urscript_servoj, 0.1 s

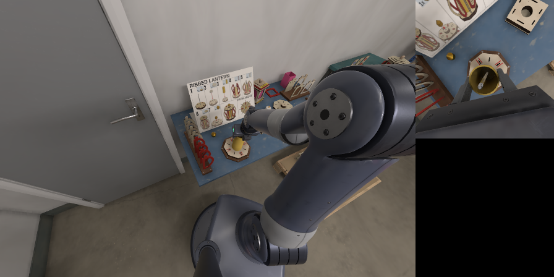R joints -23 24 110 0 26 -1, 445 163 136, 31 13 -94, 40 -92 0, 57. Torso joints 503. Base. Camera 7 179 717, 52 19 -83, 35 -94 0
servoj([-0.3967, 0.4248, 1.9187, 0.0082, 0.4538, -0.0169])
rq_move(123)
set_torso([0.503])
set_base([0.000, 0.000, 0.0000])

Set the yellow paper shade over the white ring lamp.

servoj([-0.3966, 0.4322, 1.9214, 0.0085, 0.4438, -0.0171])
rq_move(128)
